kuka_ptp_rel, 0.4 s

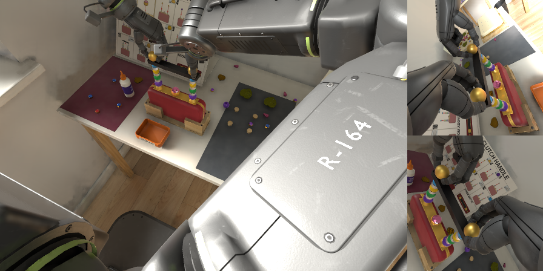R joints 113 27 -124 108 66 -41 67, 528 -35 255, -1 -1 -100, 88 48 -2, 17, tips 13 25 104, 20 55 105, 5 54 105, -8 33 52, -17 33 47. L joints 100 41 -110 96 112 -43 -28, 530 87 254, 0 2 -100, -30 95 2, 16, tips 11 -24 104, 20 -54 105, 5 -53 104, -8 -34 51, -18 -33 46. Torso joints 787. Base. Camera 149 -220 644, 47 17 -87, 41 -91 4

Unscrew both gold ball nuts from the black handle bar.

R: PTP_REL {A1 -13.81, A2 4.35, A3 16.20, A4 -13.84, A5 41.79, A6 -8.02, A7 -79.76}
R: GRIP(2.0)
R: SET_ring({ring_x 0.1, ring_y -0.1, ring_z -1.5})
R: SET_little({little_x -0.6, little_y 0.5, little_z -2.2})
L: PTP_REL {A1 2.70, A2 -2.03, A3 -1.93, A4 11.16, A5 -41.83, A6 -10.51, A7 72.50}
L: GRIP(1.3)
L: SET_ring({ring_x 0.1, ring_y 0.1, ring_z -2.0})
L: SET_little({little_x -0.1, little_y -1.1, little_z -2.7})
